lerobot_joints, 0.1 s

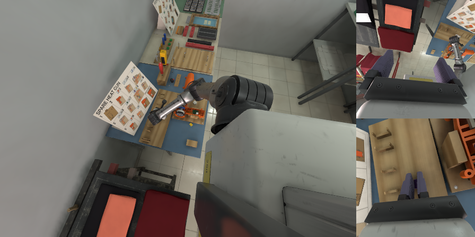R joints 12 40 -50 86 8 -100 -41, 346 -425 880, -11 -70 -71, -99 16 0, 11. L joints 124 32 -94 101 121 -99 70, 454 118 1521, 0 0 -100, 0 -100 0, 94. Torso joints 587. Base. Head -80 69. Camera 170 -55 1711, 6 -36 -93, -98 -17 0
{"right_j1.pos": 12.0, "right_j2.pos": 40.4, "right_j3.pos": -50.2, "right_j4.pos": 86.3, "right_j5.pos": 7.9, "right_j6.pos": -100.4, "right_j7.pos": -40.6, "right_grip.pos": 12, "left_j1.pos": 123.9, "left_j2.pos": 32.4, "left_j3.pos": -94.0, "left_j4.pos": 100.7, "left_j5.pos": 120.9, "left_j6.pos": -98.6, "left_j7.pos": 69.6, "left_grip.pos": 100, "t1.pos": 587.3, "forward.pos": 0.0, "left.pos": 0.0, "turn_left.pos": 0.0, "pan.pos": -80.0, "tilt.pos": 68.7}

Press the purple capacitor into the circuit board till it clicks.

{"right_j1.pos": 12.0, "right_j2.pos": 40.4, "right_j3.pos": -50.2, "right_j4.pos": 86.3, "right_j5.pos": 7.9, "right_j6.pos": -100.4, "right_j7.pos": -40.6, "right_grip.pos": 0, "left_j1.pos": 123.9, "left_j2.pos": 32.4, "left_j3.pos": -94.0, "left_j4.pos": 100.7, "left_j5.pos": 120.9, "left_j6.pos": -98.6, "left_j7.pos": 69.6, "left_grip.pos": 100, "t1.pos": 587.3, "forward.pos": -0.1, "left.pos": 0.0, "turn_left.pos": 0.0, "pan.pos": -79.9, "tilt.pos": 68.7}
